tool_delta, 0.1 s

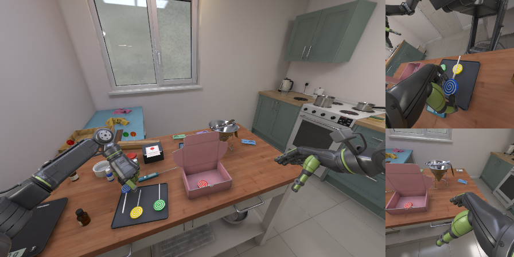R 300 328 316, -50 87 7, 15 0 99, 96, tips 15 -12 123, 21 106 124, 4 106 125, -13 107 122, -28 104 102. L -257 467 364, 0 100 0, -85 0 53, 25, tips 16 -19 107, 17 -74 107, 6 -45 63, -10 -42 56, -22 -42 51. Base. Camera 520, 0 47 88, 100 0 0

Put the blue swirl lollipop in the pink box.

R500500500t500500500i500500500r500500500l500500500 L490479478500500481485t501490498i501509497m500500500r500500500l501501501 B500500500
